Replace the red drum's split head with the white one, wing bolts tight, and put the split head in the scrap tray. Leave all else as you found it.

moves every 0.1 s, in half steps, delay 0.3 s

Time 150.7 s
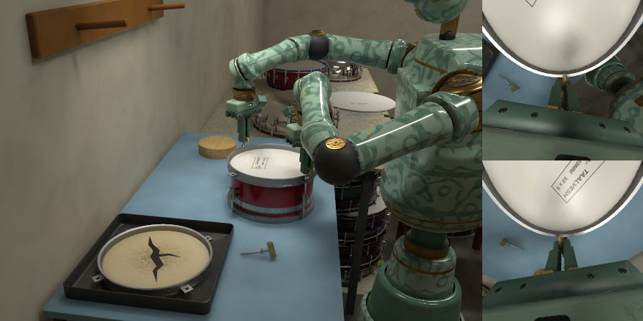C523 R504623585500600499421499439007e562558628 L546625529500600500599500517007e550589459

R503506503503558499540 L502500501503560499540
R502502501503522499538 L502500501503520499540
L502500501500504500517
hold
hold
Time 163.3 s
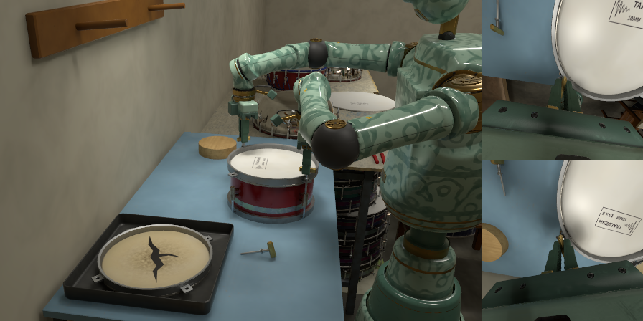C523 R504624585500600499522499402007e562565629 L546625529500600500531500595007e548578457

R501502503504618500500 L503498497502618501500
R500502504505618498500 L503498497502618501500
R500502504505618498500 L503498497502618501500e511540510
R500502504504610500540 L503498499502610501540
R500502504504568500540 L502498501503570499540
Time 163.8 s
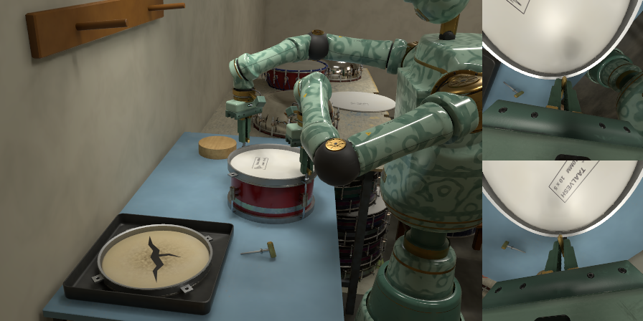C523 R504624585500600499422499437007e562559628 L546625529500600500599500514007e550588459

R500502504504524500540 L502498501501524498540
R500500500502504501520 L500500500500504500520
hold
hold
L503498499500498500500
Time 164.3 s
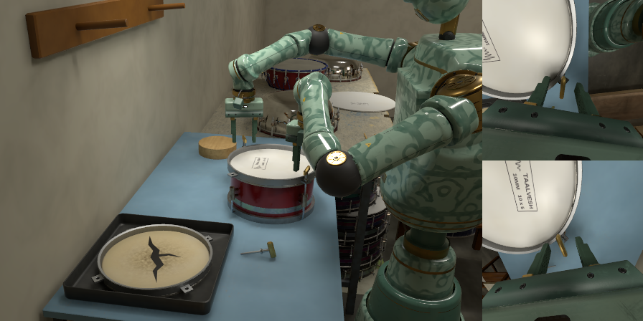C523 R504624585500600499400500497060e562554626 L546625529501600500588499452060e552595460

R500498500
hold
L500500500
hold
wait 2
R503498499498450499515 L502498501500452500515
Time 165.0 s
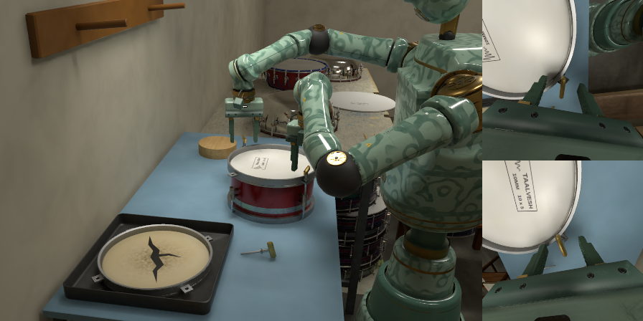C523 R504624585500600499400500497060e562554626 L546625529501600501588500452060e552595460

R503498499498400499500 L502498501498402499500e492470490
R503500499497384501500 L502498501499384497500
R501500498497384501500 L502498501499382497500
R501498498497382501500 L501498498498382499500
R501498498497382501500e500520504 L501498498500384500500e495468491
R503500499497382501500 L502498501500384500500
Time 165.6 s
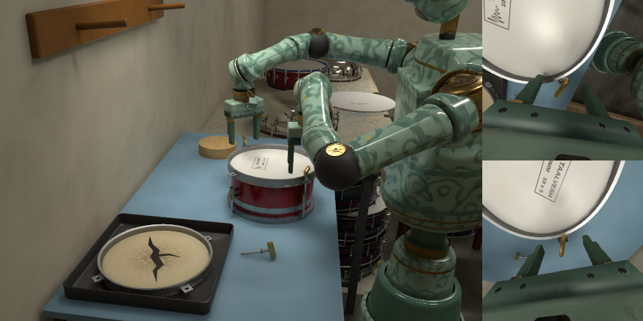C523 R504624585500600499426500433075e562560628 L546625529501600501598499519075e550587458

R502500501498384499500 L502500501499382497500
R500500500498384499500 L500500500499382497500
R501498498497382501500 L500498500498384499500e495468496
R501498498497382501500 L502498501498384499500
R500498500499384502500 L504498502499382497500
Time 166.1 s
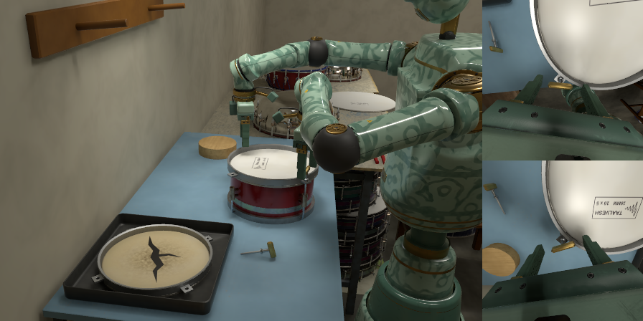C523 R505624585500600499516499401075e562565629 L546625529501600501536499593075e549579456

R500500500499384502500 L502498501499382497500
R500500500497382501500 L501498498498384499500
R500500500497382501500 L501500498498384499500e499472497
R502498501497382501500 L502500501499384497500
R500498500499382502500 L502498501499382497500
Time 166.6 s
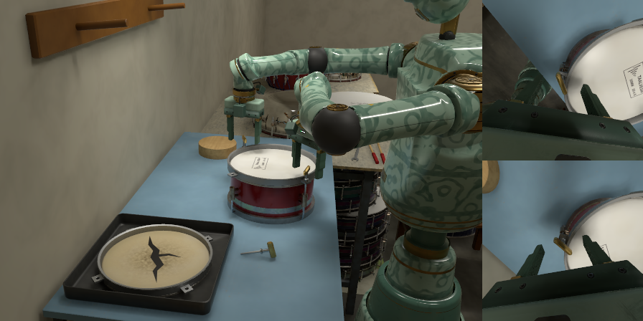C523 R504624585500600499598500481075e562573629 L546625529501600501425500566075e548567456

R500500500499384502500 L502498501498382499500
R503500499500384500500 L502500501498384499500
R500498500499382502500 L500498500499384497500
R500500500497382501500 L501498498499382497500e502474505
R500500500497384501500e501514494 L503500499498382499500
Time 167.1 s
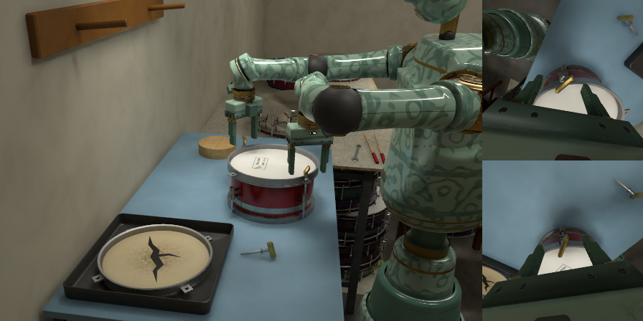C523 R504624585500600499569500573075e563578628 L546625529500600501404501472075e547560457

R500498500499384502500 L502500501498384499500
R500498500499382502500 L502498501500384500500
R502500501500382500500 L502498501501382498500
R500498500500392500460 L500498500499390497460
R501498498498432499460 L500498500498432499460
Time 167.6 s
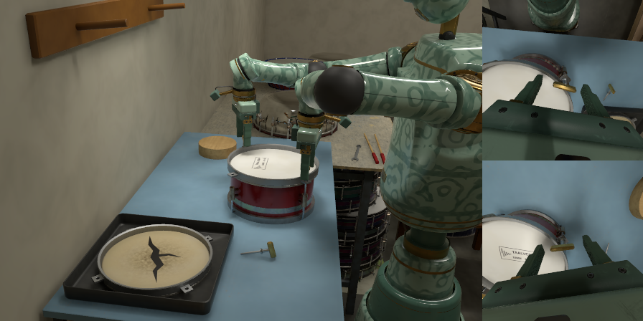C523 R504624585500600499465501594075e563583626 L546625529501600500482500402075e548551459

R502500501500476500460 L503498499500478500460
R502500501500496500461 L503500499500498500465
hold
hold
R500498500500510500500 L498500499500508500500
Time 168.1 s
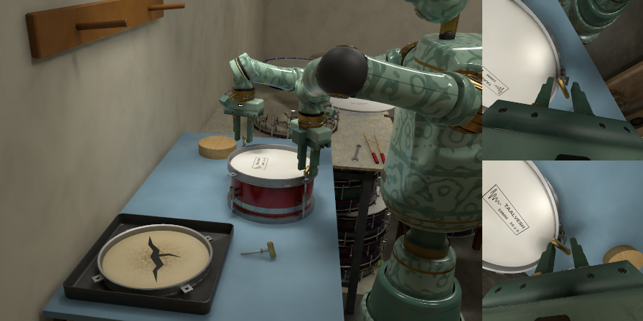C523 R504624585501600499411501545030e563586624 L546625529501600501554500416024e549544461

R501498498500550500500 L498500499502550501500
R500498500500594500500 L499500502502594501500
R500500500500614500500 L499500502502614501500
R501500498503616499500 L498500504504620502500
R501500498503616499500 L498500504504620502500e496546489
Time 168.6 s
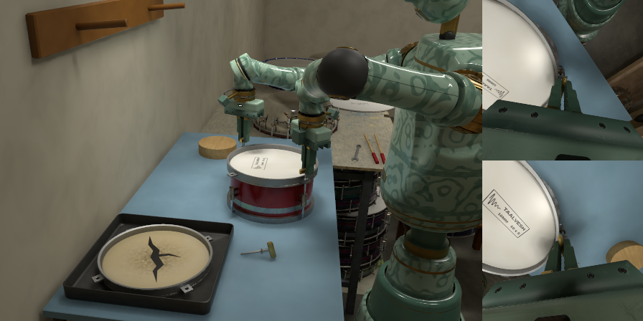C523 R505624585500600499425501566007e563585625 L547625528501600500531500405007e548547460

R503500499501618498500 L497500505504620502500
R503500499501618498500 L497500505505620503500
R503500497501618498500 L497500505505620503500
R503500497501616498500 L499500506505618503500
R503500497501616498500 L499500506505618503500
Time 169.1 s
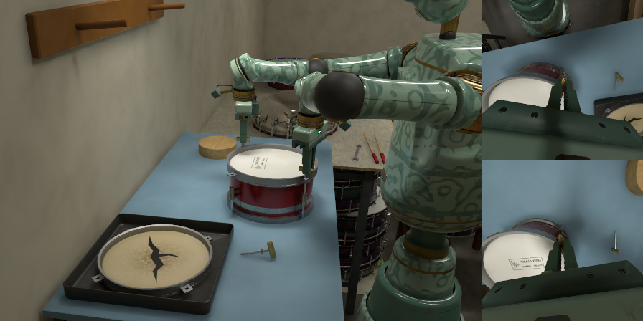C523 R504624585500600500515500599007e563580627 L547625528501600499437500422007e548555458

R503500497501618498500 L501500507504620500500
R505500498501618498500 L501500507504620500500
R505500498503616497500 L502500505504620500500e502544496
R505500498503616497500 L503500503504620500500
R504502500503618497500 L503500503504620500500
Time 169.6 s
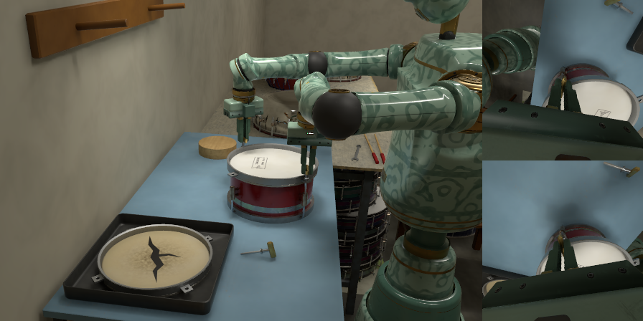C523 R504624585499600499595501531007e562574629 L546625528501600499402501521007e547564457

R504502500503618497500 L504500502504620500500
R504502500503618497500 L504498500504620500500
R503502499503618499500 L505498498502620501500e506542501
R502502501503618499500 L505498498502620501500
R501502503503616497500 L503498499502620501500
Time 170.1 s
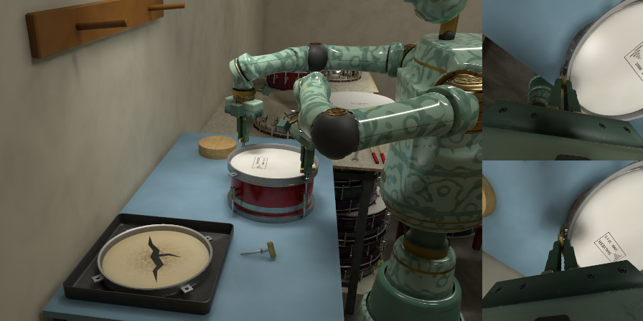C523 R504624585500600499570500429007e562568629 L546625529500600500476500597007e548573456

R501502503503616497500 L503498497502620501500
R501502503505618498500 L502498496502618501500
R500502504505618498500 L501500498502620501500e510542507
R500502504504618500500 L501500498504620502500
R498502504504618500500 L501498498504618502500
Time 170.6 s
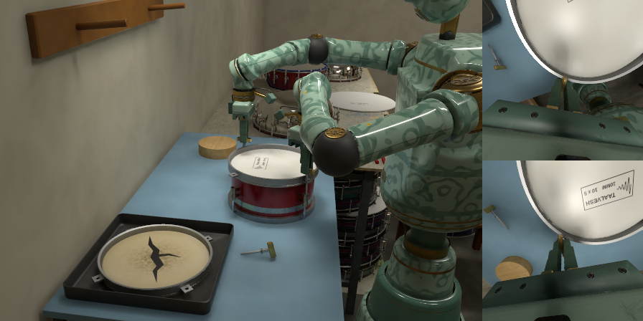C523 R504624585500600498457499410007e562560628 L546625529501600500583499556007e549585458

R498504504505610498540 L500498500502610501540e511538510
R498502504505568498540 L500500500502568501540
R498502504503524499540 L499500502500524500538
R501498503502504501513 L500500500500504500500
R502498501
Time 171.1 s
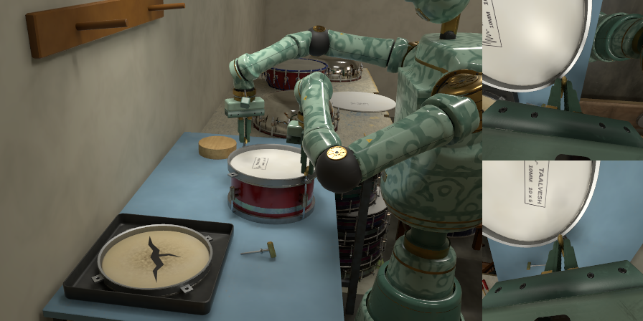C523 R504624585500600498401500485018e562555627 L547625529500600500593500462021e552593460

hold
hold
hold
hold
R503498499498450499515 L503498499500450500516
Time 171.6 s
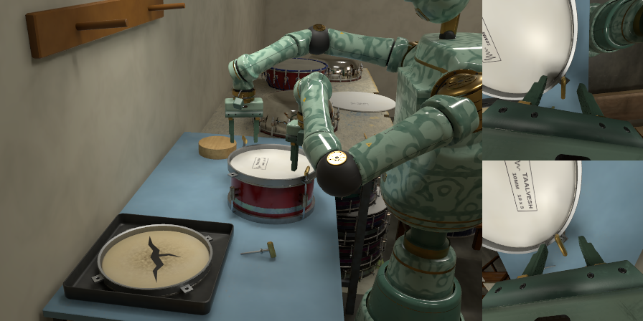C523 R504624585500600499400500496060e562554626 L546625529501600501588500452059e552595461

R503498499497400501500 L501498498498402499500
R503498499497384501500 L501496498498384499500e489462486
R503498499497382501500 L501496498501382498500
R503498499497382501500 L501498498501382498500
R503498499497384501500 L501498498499384497500
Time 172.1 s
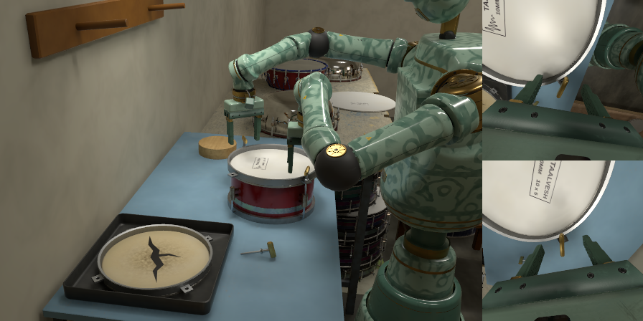C523 R504624585500600499413500451075e562557627 L546625529500600500600500498075e551591459

R501500498498384499500 L503498499499384497500e494466493
R501500498498382499500 L502498501498384499500
R501500498497382501500 L502498501498382499500
R500498500497384501500 L500498500498382499500
R500498500497384501500e501516498 L502498501499384497500e497470497
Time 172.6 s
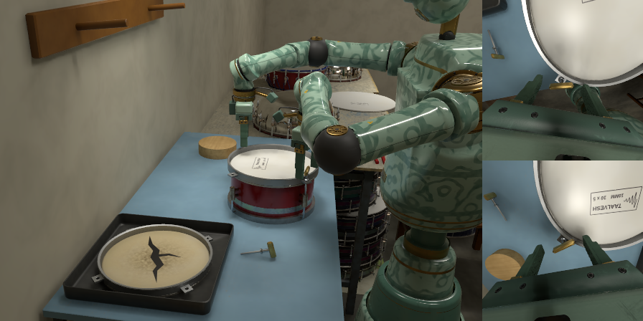C523 R505624585501600499506499400075e562564629 L546625528501600501546499589075e549581456

R501500498497382501500 L503500499499384497500
R501500498499382502500 L501500498498382499500
R500498500499382502500 L500498500498382499500
R502498501497382501500 L502498501499384497500
R502500501498384499500 L502498501499384497500e499472502
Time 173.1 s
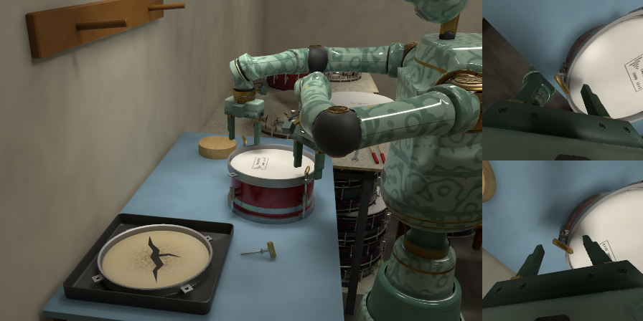C523 R505624585500600499592499461075e562570629 L546625528501600501441500581075e548571456

R500500500499384502500 L500498500498382499500
R500500500499382502500 L501500498498382499500
R500498500497382501500 L503500499499384497500
R500498500497384501500 L502498501499384497500
R500500500499384502500 L502498501498384499500
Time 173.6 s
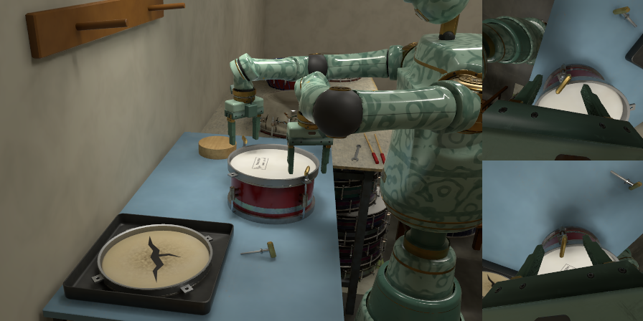C523 R505624585500600499576500565075e562577628 L546625528500600501402500482075e548562456

R500498500499382502500 L502498501498382499500
R502498501499382502500e502512496 L502498501499382497500e502474505
R502498501497382501500 L500498500499384497500
R500500500498384499500 L501500498498384499500
R500500500500392500460 L501500498498390499460
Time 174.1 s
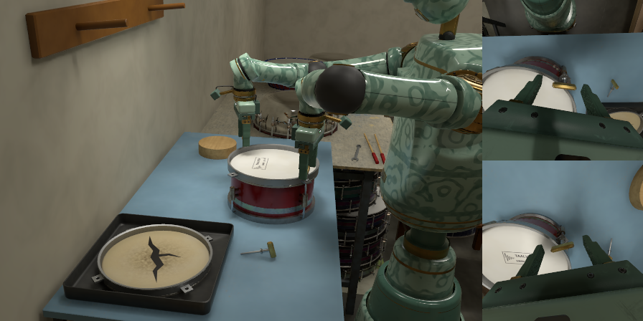C523 R504624585500600499475501597075e563583626 L546625528500600500472501404075e548552458

R501500498499432502460 L502498501500432500460
R501498498499476502460 L502498501500476500460
R502498501500496500463 L503500499500498500465
L500500500
R500500500
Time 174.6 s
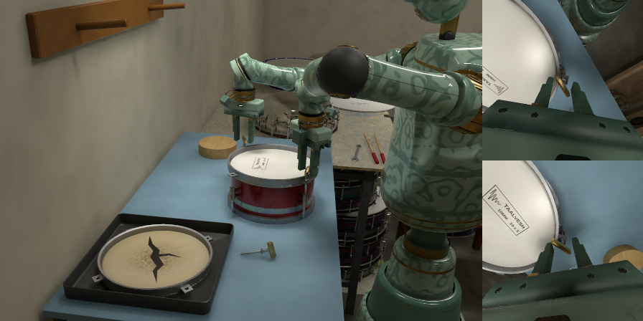C523 R505624585500600499410501544027e563586624 L546625528501600501554500416035e549544460

R500500500500510500500 L500500500500508500500
R500500500500550500500 L500500500502550501500
R500500500503594499500e500490504 L500500500502594501500
R500500500503614499500 L499500502502614501500
R500500500501618498500 L498500504504618502500
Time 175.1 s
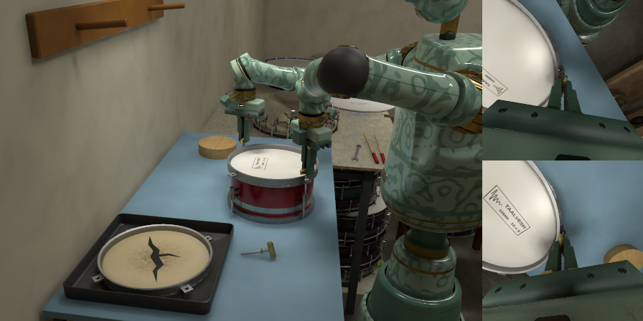C523 R505624585500600499414500551007e563586624 L547625528501600500548500412007e549544460

R500500500501618498500 L498500504504618502500
R502502501501618498500 L498500504504618502500
R502502501501618498500 L497500505504618502500e497542492
R502502501502618496500 L497500505505618503500
R502502501502618496500 L499498506505618503500
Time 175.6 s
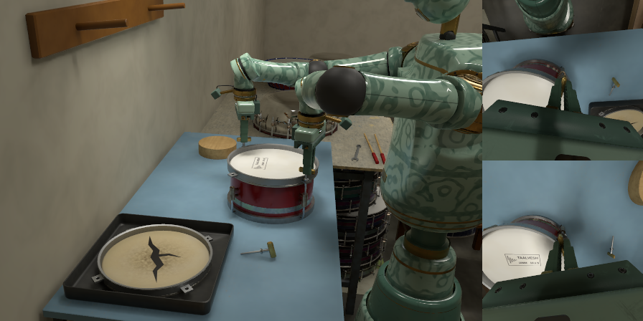C523 R504624585499600499503501600007e563582627 L547625528501600500447500415007e548552458

R503502499501618498500 L499498506505618503500
R502502501501618498500 L499498506504618500500
R502502501501618498500 L500498504504618500500
R502502501503618499500 L500498504504618500500
R502502501503616497500 L503498503504618502500e503542497
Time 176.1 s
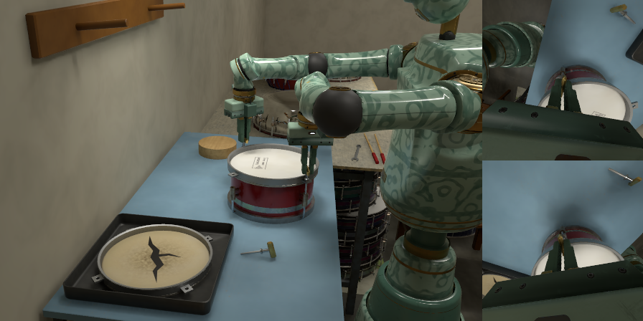C523 R504624585500600499595501531007e562575629 L546625528501600499402501521007e547563456

R504502502503616497500 L503498503504618500500
R504502502503618497500 L502498501503618499500
R504504502503618497500 L502498501502618501500
R504504502503618497500 L504498500502618501500
R501504503503618497500 L504498500502618501500e506542501
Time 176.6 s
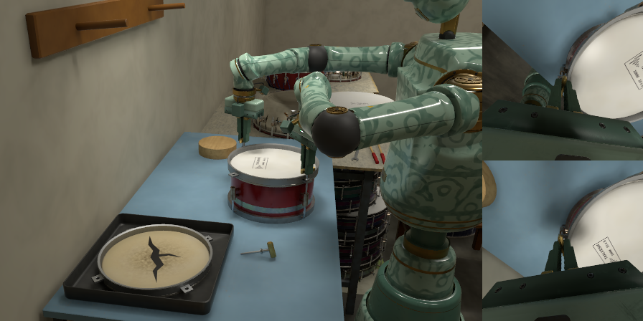C523 R504624585499600499570500429007e562568630 L546625529500600500476500597007e548573456

R501504503503618497500 L505498498502618501500
R501504503503618497500 L503498497502618501500
R501504503503618497500 L503498497502618501500
R500504504503618499500 L503498497502618501500
R500504504504618500500 L503498499502618501500e510544507
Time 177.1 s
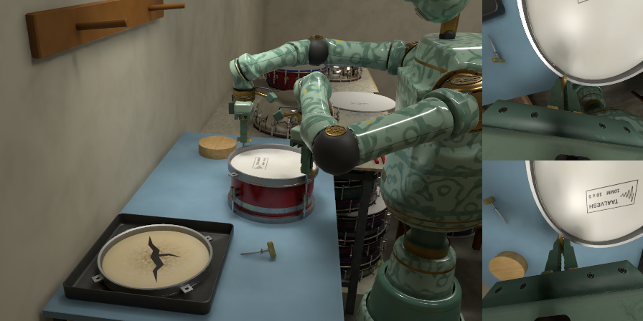C523 R504624585500600499478499403007e562563629 L546625529500600500568500573007e549581457

R500504504505618498500 L501498498502618501500
R500504504505610498540 L501498498503610499540
R499504506504568500540 L502498501503568499540
R500504504503524499540 L502500501502524501540
R500500500502504501520 L502500501500504500514
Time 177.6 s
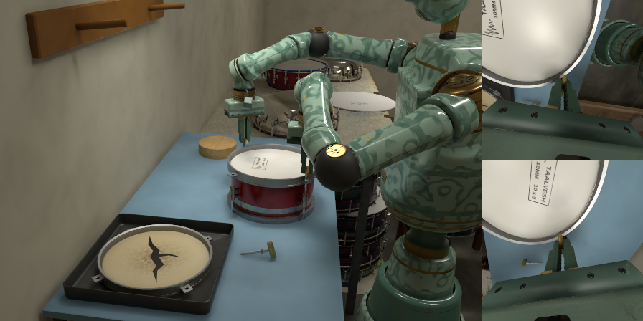C523 R504624585500600498403500476007e562556627 L546625529500600500596500472007e551591460

hold
hold
hold
R502498501
hold
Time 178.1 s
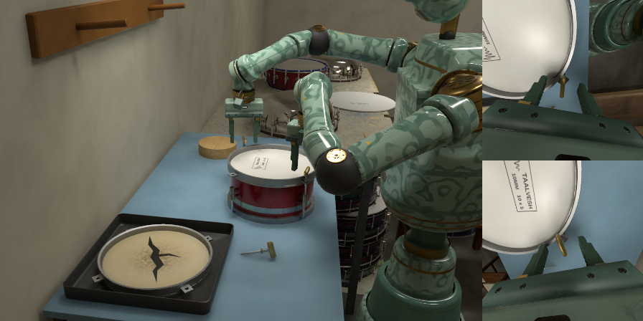C523 R504624585500600499400500497060e562555627 L546625529501600500588500453060e552594460

hold
hold
R501498498498450499515 L500500500500450500515
R501498498498400499500 L501500498500400500500e494474489
R503498499497384501500 L501498498498384499500
R503498499497382501500 L501498498499384497500
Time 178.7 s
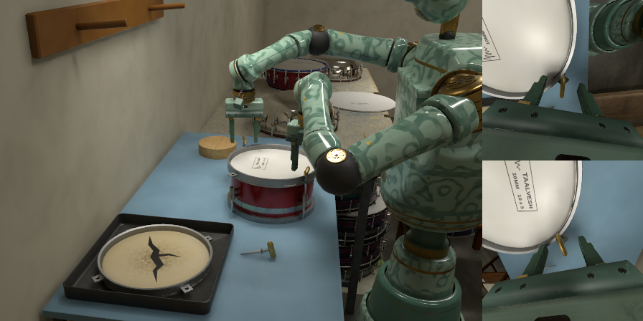C523 R504624585500600499400500492060e562555627 L547625529501600500590500457060e552594460

R503498499497382501500 L500498500501382498500
R501498498498384499500 L500498500500382500500e494470493
R501500498498382499500 L501498498498384499500
R501500498497382501500e501518503 L501500498499384497500
R500498500497384501500 L500500500499384497500
